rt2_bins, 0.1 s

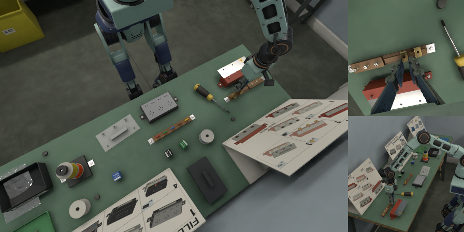R 533 272 41, 0 0 -100, 0 -100 0, 15. Base. Camera 681 -218 701, -26 21 -94, 52 85 5

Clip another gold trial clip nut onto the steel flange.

0 118 131 136 128 128 128 255 128 128 128
